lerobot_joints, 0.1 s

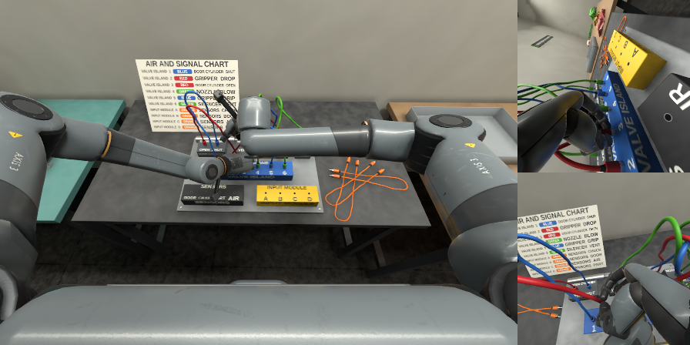R joints 66 36 -81 103 39 -59 135, 571 106 223, -2 65 -76, 86 -37 -34, 0, tips 17 36 108, 24 52 110, 6 45 63, -14 43 56. L joints 75 48 -122 90 -55 -23 106, 557 55 83, 60 4 -80, -20 97 -11, 6, tips 15 -32 124, 24 -54 123, 6 -55 123, -15 -73 121. Torso joints 772. Base. Head 0 57. Camera 117 -2 713, 54 0 -84, 0 -100 0
{"right_j1.pos": 66.4, "right_j2.pos": 35.9, "right_j3.pos": -81.5, "right_j4.pos": 103.3, "right_j5.pos": 38.5, "right_j6.pos": -58.8, "right_j7.pos": 135.1, "right_grip.pos": 0, "right_thumb_x.pos": 17.3, "right_thumb_y.pos": 35.8, "right_thumb_z.pos": 107.7, "right_index_x.pos": 24.3, "right_index_y.pos": 51.9, "right_index_z.pos": 109.9, "right_middle_x.pos": 5.6, "right_middle_y.pos": 45.2, "right_middle_z.pos": 63.3, "right_ring_x.pos": -13.5, "right_ring_y.pos": 42.6, "right_ring_z.pos": 56.2, "left_j1.pos": 75.2, "left_j2.pos": 48.3, "left_j3.pos": -121.9, "left_j4.pos": 90.4, "left_j5.pos": -55.1, "left_j6.pos": -23.1, "left_j7.pos": 105.9, "left_grip.pos": 6, "left_thumb_x.pos": 14.7, "left_thumb_y.pos": -32.5, "left_thumb_z.pos": 123.9, "left_index_x.pos": 24.2, "left_index_y.pos": -54.1, "left_index_z.pos": 122.7, "left_middle_x.pos": 5.6, "left_middle_y.pos": -55.1, "left_middle_z.pos": 123.4, "left_ring_x.pos": -14.9, "left_ring_y.pos": -73.1, "left_ring_z.pos": 120.9, "t1.pos": 772.0, "forward.pos": 0.0, "left.pos": 0.0, "turn_left.pos": 0.0, "pan.pos": 0.0, "tilt.pos": 57.3}

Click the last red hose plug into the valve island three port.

{"right_j1.pos": 66.6, "right_j2.pos": 35.8, "right_j3.pos": -81.4, "right_j4.pos": 102.9, "right_j5.pos": 39.1, "right_j6.pos": -58.6, "right_j7.pos": 134.6, "right_grip.pos": 0, "right_thumb_x.pos": 18.6, "right_thumb_y.pos": 42.7, "right_thumb_z.pos": 104.1, "right_index_x.pos": 23.4, "right_index_y.pos": 45.1, "right_index_z.pos": 105.7, "right_middle_x.pos": 5.6, "right_middle_y.pos": 45.2, "right_middle_z.pos": 63.2, "right_ring_x.pos": -13.4, "right_ring_y.pos": 42.1, "right_ring_z.pos": 56.7, "left_j1.pos": 72.2, "left_j2.pos": 48.6, "left_j3.pos": -119.2, "left_j4.pos": 87.9, "left_j5.pos": -61.2, "left_j6.pos": -21.2, "left_j7.pos": 110.2, "left_grip.pos": 0, "left_thumb_x.pos": 21.2, "left_thumb_y.pos": -56.3, "left_thumb_z.pos": 115.7, "left_index_x.pos": 23.4, "left_index_y.pos": -45.3, "left_index_z.pos": 119.4, "left_middle_x.pos": 5.6, "left_middle_y.pos": -43.0, "left_middle_z.pos": 117.6, "left_ring_x.pos": -15.0, "left_ring_y.pos": -73.1, "left_ring_z.pos": 120.8, "t1.pos": 771.4, "forward.pos": 0.0, "left.pos": 0.0, "turn_left.pos": 0.0, "pan.pos": 0.0, "tilt.pos": 57.2}
